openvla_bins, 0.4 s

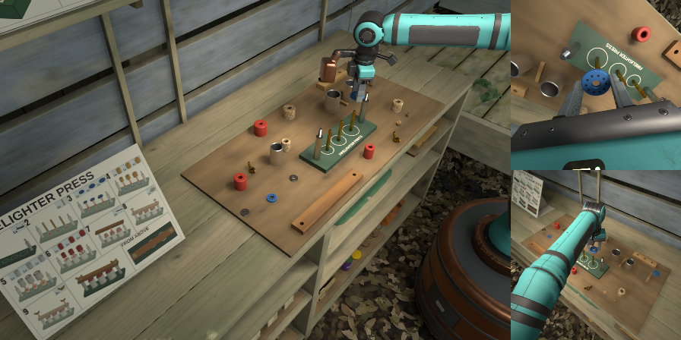R 333 -249 1359, 1 71 71, 3 71 -71, 44. Camera 960, 0 -71 -70

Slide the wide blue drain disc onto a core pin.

125 132 130 129 129 127 83
